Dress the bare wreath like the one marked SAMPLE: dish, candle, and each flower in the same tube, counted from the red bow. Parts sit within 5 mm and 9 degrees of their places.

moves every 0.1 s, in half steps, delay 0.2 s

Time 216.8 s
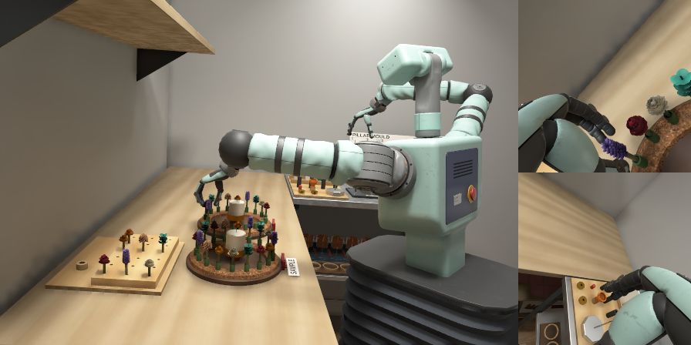C511 R602537656500600500429500570081t513490603i518589604m503590605e687494610 L467590569497600501600503499028t513481604i520440605m505440605e491536494

L470466437497522503500
L459478414495530505500
L455488405493534504500
L453494404493536504500
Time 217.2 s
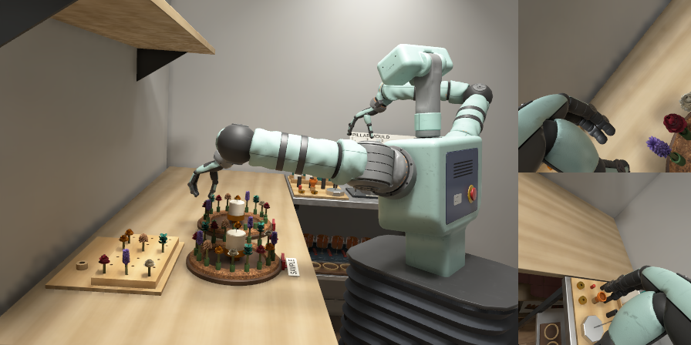C511 R603537656500600499429500570081t513490603i518589604m503590605e687494610 L462582559495600499599505486029t513481604i520440605m505440605e490532483

L453496404495536505500
L455496405495536503500
L455496405493536504500
L455498405493536504500
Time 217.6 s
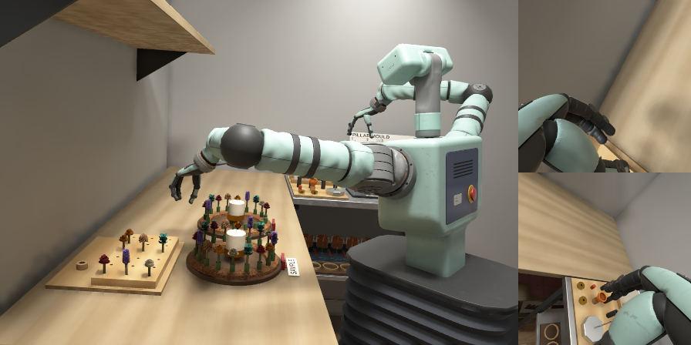C511 R602537656500600500429500570081t513490603i518589604m503590605e687494610 L451581538490599496591507459029t513481604i520440605m505440605e494529460

L455502405493536502500
L455504405495536505500
L459518414495534505500
L464532426495528505500
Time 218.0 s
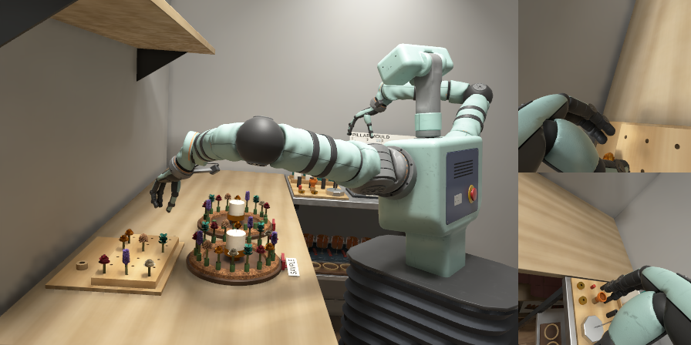C511 R602537656500600500429500570081t513490603i518589604m503590605e687494610 L441582517486599494576507436029t513481604i520440605m505440605e502524444

L477536451497518503500
L491534477498508501500
L498520491
hold
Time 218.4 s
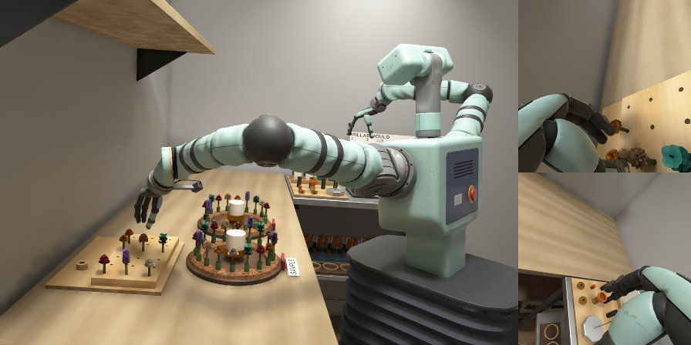C511 R602537656500600500429500570081t513490603i518589604m503590605e687494610 L434589503483598495564507423029t513481604i520440605m505440605e506523439

hold
hold
hold
hold
L503496503
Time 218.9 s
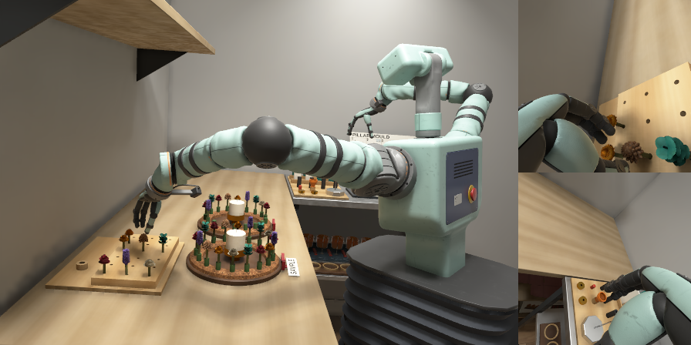C511 R602537656500600500429500570081t513490603i518589604m503590605e687494610 L434591503482598494563507423029t513481604i520440605m505440605e505524439

hold
hold
hold
L502512500
L502528500
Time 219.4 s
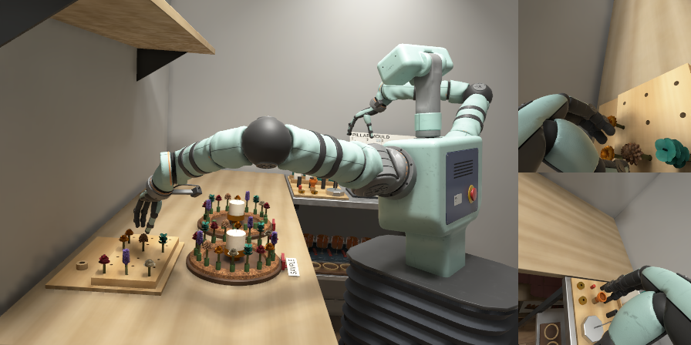C511 R602537656500600500429500570081t513490603i518589604m503590605e687494610 L434591503482598494563507423029t513481604i520440605m505440605e505524439

L502542499
L502548499
L502540499e488510514
L504526499e491506510
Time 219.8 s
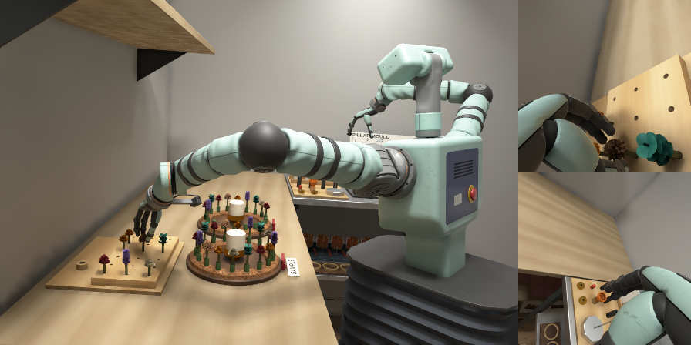C511 R602537656500600500429500570081t513490603i518589604m503590605e687494610 L434598503483598494563506423029t513481604i520440605m505440605e504527440

L504510501
hold
hold
hold
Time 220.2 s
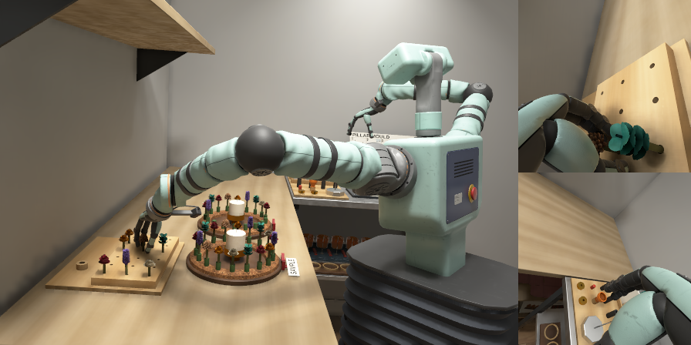C511 R602537656500600500429500570081t513490603i518589604m503590605e687493610 L434604503482598494563507423029t513481604i520440605m505440605e503528442

Lt500494500i500504500m500505500
hold
Li500504500m500505500
Lt500496500i500504500m500505500
Lt500496500i500504500m500505500
Lt500496500i500504500m500505500
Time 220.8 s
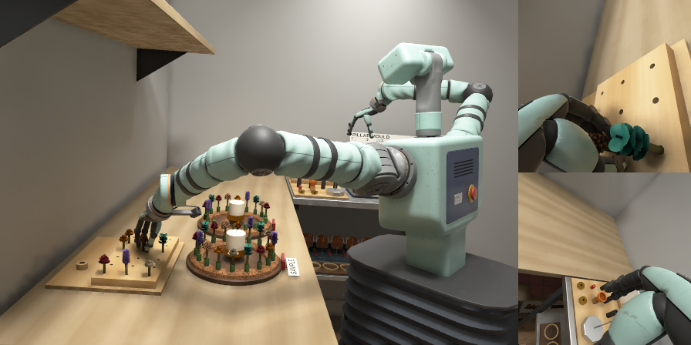C511 R602537656500600500429500570081t513490603i518589604m503590605e687493610 L434604503482598494563507423019t513476604i520444605m505444605e503528442

Lt500496500i500504500m500505500
Lt500496500i500504500
Lt500498500m500501500
Lt500498499i500501500m500502499
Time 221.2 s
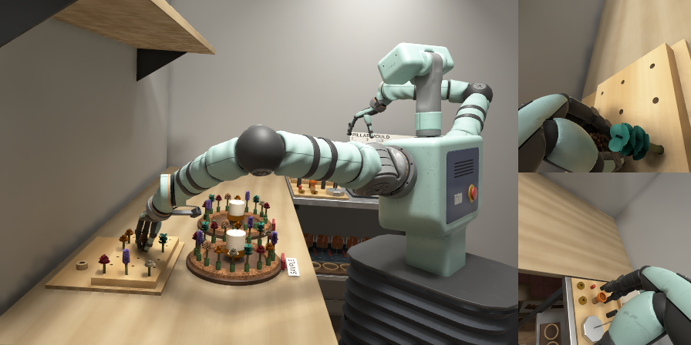C511 R602537656500600500429500570081t513490603i518589604m503590605e687493610 L434604503482598494563507423009t513472604i520449605m505450606e503528442

Lt500499500i500501500m500501500
Lt500498500m500502500
L502490499t500498500m500501500
L502476499t499500500i500501500m500499500
L502456499t500501500m500499500
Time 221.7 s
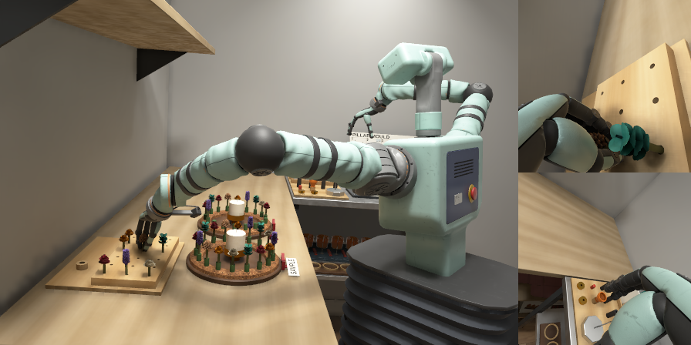C511 R602537656500600500429500570081t513490603i518589604m503590605e687493610 L434604503482598494563506423003t513468604i520452605m505453605e503528442

L502436499
L503418503500502500500
L507406506502504500500
L516408520500510500500
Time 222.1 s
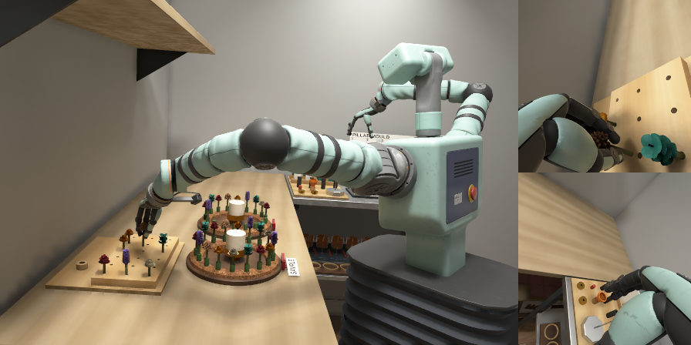C511 R602537656500600500429500570081t513490603i518589604m503590605e687493610 L434593503482598494563507423004t513469604i520452605m505453605e504525440

L529424540500520500500
L540446557500528500500
L547468569500532500500
L550484574500534500500
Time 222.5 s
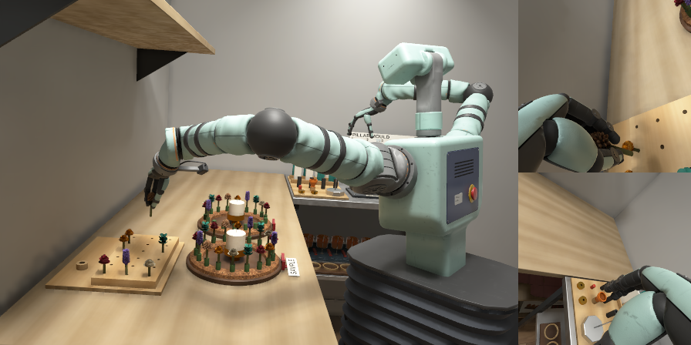C511 R602537656500600500429500570081t513490603i518589604m503590605e687493610 L439575510481598496554507416004t513469604i520452605m505453605e507520438

L551492572500536498500
L551496572500536498500
L551498572502536500500
L551498572502534500500
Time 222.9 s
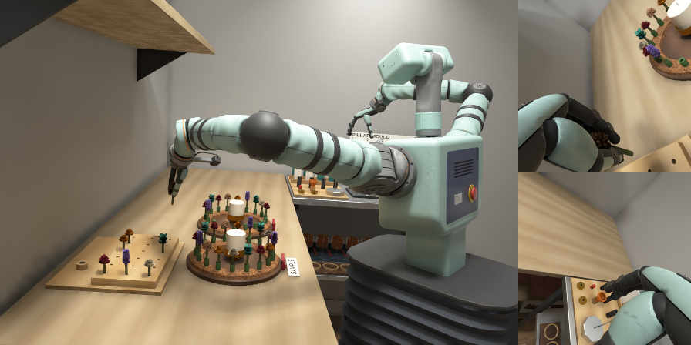C511 R602537656500600500429500570081t513490603i518589604m503590605e687493610 L449573526481598501530506405004t513469604i520452605m505453605e504522442

L551496572500534500500
L553496572500536500500e474516547
L550498574500536498500e475514552
L549504571500534498500
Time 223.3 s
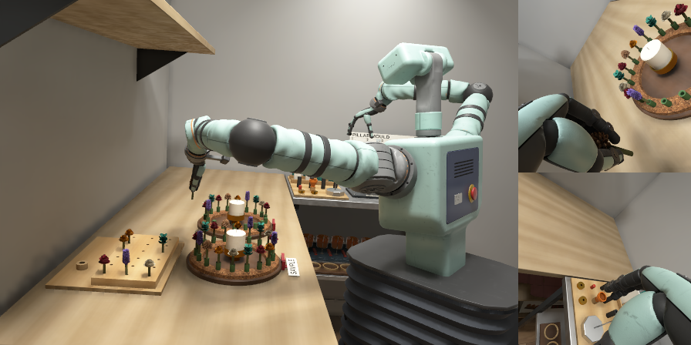C511 R602537656500600500429500570081t513490603i518589604m503590605e687493610 L460573542482598506503507400004t513469604i520452605m505453605e499526450

L548510567502532500500
L539516553502526500500
L525522533500516500500
L515518516500508500500
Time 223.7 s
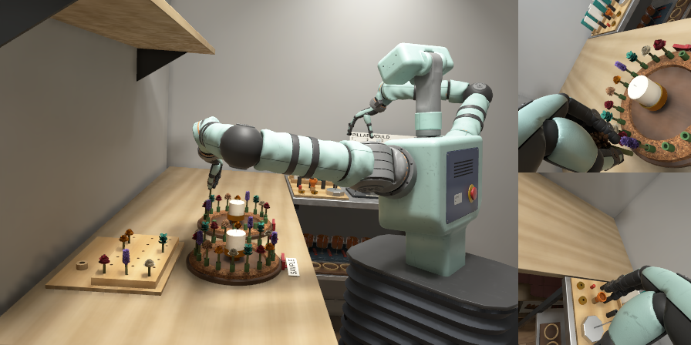C511 R602537656500600500429500570081t513490603i518589604m503590605e687493610 L471575558484598510478507403004t513469604i520452605m505453605e494530461

hold
hold
L500498498
hold
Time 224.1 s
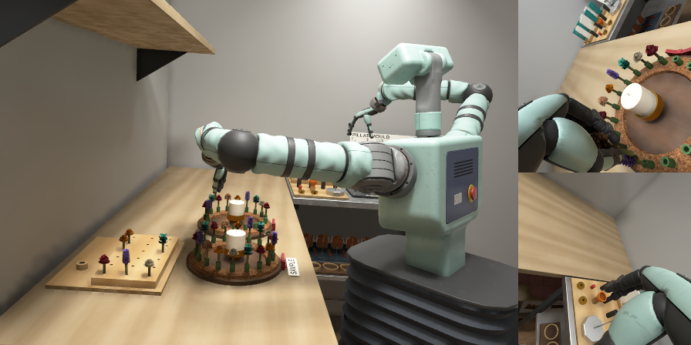C511 R602537656500600500429500570081t513490603i518589604m503590605e687493610 L473578562485598511473506404004t513469604i520452605m505453605e492533465

L502504499
L503514497
L503530495
L503544495
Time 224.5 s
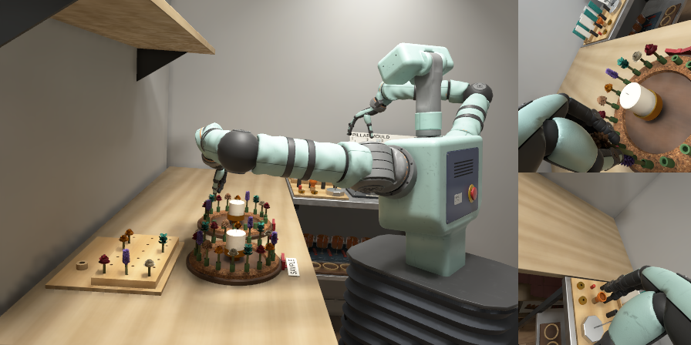C511 R602537656500600500429500570081t513490603i518589604m503590605e687493610 L473579562485598511473507404004t513469604i520452605m505453605e492533465

L503548497
L503544497
L502536500
L499528506
